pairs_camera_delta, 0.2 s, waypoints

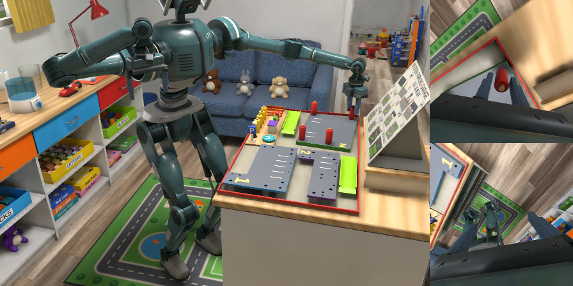R -220 -171 1334, 2 89 46, -85 26 -45, 110. L 635 -152 1836, 4 89 45, 45 39 -80, 36. Base. Camera 800, -3 -89 -46

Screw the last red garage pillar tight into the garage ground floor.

R: position x=+0 y=+0 z=+0 | L: position x=+0 y=+0 z=+0 rotation rx=-0.9 ry=-24.9 rz=-12.8
